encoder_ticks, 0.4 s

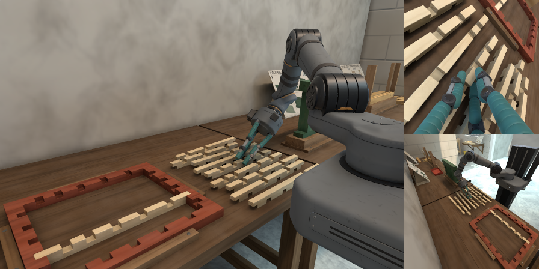R joints 28 15 60 91 -118 -86 138, 501 -128 31, 2 77 -64, 3 64 77, 22. Torso joints 713. Base. Camera -52 563 397, 70 -64 -31, -67 -74 1
2372,2218,2726,3087,703,1074,3616,22,713,0,0,2048

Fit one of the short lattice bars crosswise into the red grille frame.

2374,2215,2685,3104,708,1048,3642,9,713,0,0,2048
